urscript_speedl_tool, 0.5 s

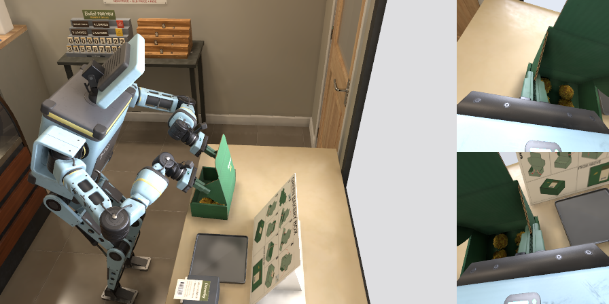R -111 1099 1171, 78 61 -10, -13 1 -99, 3. L -77 1101 1392, 77 62 -12, -14 -1 -99, 3. Base. Camera 1259, -1 61 79, 100 2 0

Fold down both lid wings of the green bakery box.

speedl(in_tool([-0.099, -0.002, 0.014, -0.05, 0.93, 0.12]), a=5) # right
rq_move(254) # right
speedl(in_tool([-0.100, 0.002, 0.011, 0.05, 0.92, -0.13]), a=5) # left
rq_move(254) # left
set_base([0.000, 0.000, 0.000])
